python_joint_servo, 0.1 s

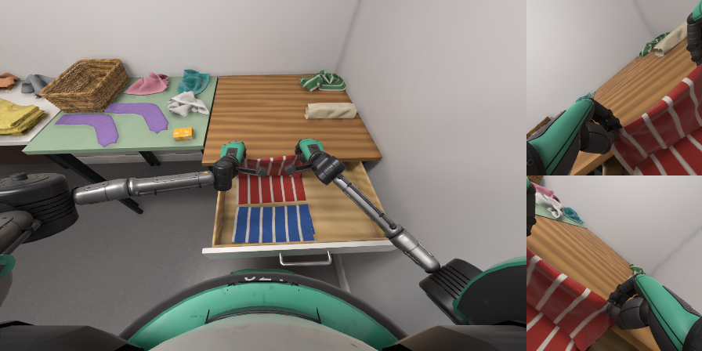R joints 15 30 -34 102 -6 -42 44, 552 -142 831, 40 6 -92, 91 11 40, 0, tips 19 46 122, 23 58 126, 5 51 124, -12 48 122, -27 50 109. L joints 58 39 -92 102 -9 -60 95, 538 82 832, 40 -3 -92, -91 3 -40, 0, tips 12 -49 121, 24 -54 125, 2 -56 126, -13 -48 122, -28 -50 109. Torso joints 305. Base. Head 0 52. Camera 103 0 1349, 57 0 -82, 0 -100 0
right.servo_j([0.260, 0.531, -0.590, 1.772, -0.099, -0.733, 0.771])
right.gripper.move(0.000)
right.move_thumb(0.019, 0.046, 0.122)
right.move_index(0.023, 0.058, 0.126)
right.move_middle(0.005, 0.051, 0.124)
right.move_ring(-0.012, 0.048, 0.122)
right.move_little(-0.027, 0.050, 0.109)
left.servo_j([1.010, 0.685, -1.603, 1.774, -0.157, -1.055, 1.657])
left.gripper.move(0.000)
left.move_thumb(0.012, -0.049, 0.121)
left.move_index(0.024, -0.054, 0.125)
left.move_middle(0.002, -0.056, 0.126)
left.move_ring(-0.013, -0.048, 0.122)
left.move_little(-0.028, -0.050, 0.109)
torso.move(0.305)
base.move(0.000, 0.000, 0.000)
head.move(-0.001, 0.899)

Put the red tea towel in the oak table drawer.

right.servo_j([0.182, 0.508, -0.561, 1.767, -0.219, -0.650, 0.822])
right.move_thumb(0.020, 0.071, 0.107)
right.move_index(0.019, 0.035, 0.116)
right.move_middle(0.005, 0.044, 0.120)
right.move_little(-0.027, 0.051, 0.109)
left.servo_j([0.958, 0.679, -1.615, 1.764, -0.276, -1.072, 1.723])
left.move_thumb(0.020, -0.073, 0.107)
left.move_index(0.019, -0.035, 0.116)
left.move_middle(0.005, -0.044, 0.120)
left.move_ring(-0.013, -0.048, 0.121)
left.move_little(-0.028, -0.051, 0.109)
